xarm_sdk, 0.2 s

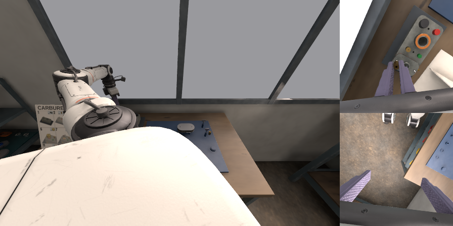R 441 5 423, 0 0 -100, 0 100 0, 128. L -18 814 123, 0 0 -100, 32 -95 0, 13. Base. Head 70 38. Camera 100 81 586, 27 74 -61, 94 -34 0
right.set_servo_cartesian([441.0, 4.8, 423.0, 179.9, 0.0, 180.0])
right.set_gripper_position(850)
left.set_servo_cartesian([-18.0, 814.4, 122.6, -179.9, 0.2, 18.6])
left.set_gripper_position(89)
base.move(0.0, 0.0, 0.0)
head.move(69.9, 37.9)

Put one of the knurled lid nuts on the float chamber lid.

right.set_servo_cartesian([441.1, 4.9, 422.9, 180.0, 0.0, 180.0])
left.set_servo_cartesian([-17.3, 814.2, 121.1, -180.0, 0.2, 18.5])
left.set_gripper_position(3)
base.move(0.1, 0.0, 0.0)
head.move(69.8, 38.0)
